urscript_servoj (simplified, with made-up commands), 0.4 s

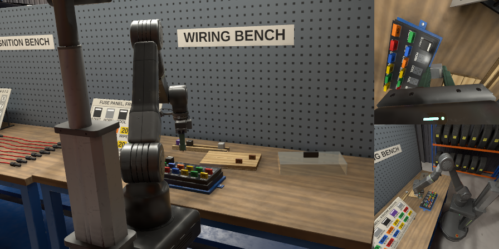R joints -24 41 86 0 53 86, 549 144 117, 0 0 -100, 88 47 0, 27. Torso joints 541. Base. Camera -820 -650 659, 84 47 -27, 47 -88 -6
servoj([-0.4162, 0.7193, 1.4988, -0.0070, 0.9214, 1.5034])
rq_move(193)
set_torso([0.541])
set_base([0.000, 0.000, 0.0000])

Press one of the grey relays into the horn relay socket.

servoj([-0.4318, 0.6657, 1.6299, -0.0013, 0.8449, 1.9871])
rq_move(218)
